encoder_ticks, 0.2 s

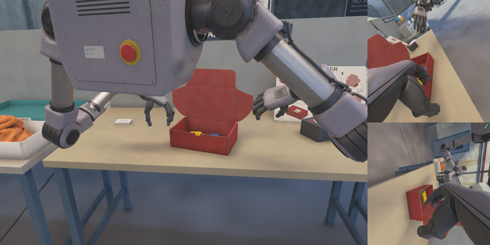R joints -6 48 101 -81 70 52, 416 -272 184, 61 28 -74, -40 92 2, 57, tips 15 11 125, 24 82 125, 5 82 125, -14 83 122, -36 84 109. L joints -6 18 124 -130 93 138, 322 130 144, -5 -2 -100, -46 89 1, 57, tips 15 -11 124, 24 -83 126, 5 -83 125, -14 -83 122, -36 -83 109. Torso joints 505. Base. Camera -523 -352 520, 85 38 -37, 39 -92 -4
1985,2600,3203,1128,2849,2645,57,15,11,125,24,82,125,5,82,125,-14,83,122,-36,84,109,1979,2256,3463,567,3106,3613,57,15,-11,124,24,-83,126,5,-83,125,-14,-83,122,-36,-83,109,505,0,0,2048

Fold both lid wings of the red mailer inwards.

2013,2578,3137,1175,2912,2527,51,15,16,125,24,79,125,5,81,125,-14,80,122,-35,81,109,1958,2362,3461,663,3016,3549,57,15,-11,124,24,-83,126,5,-84,125,-14,-83,122,-36,-83,109,505,0,0,2048
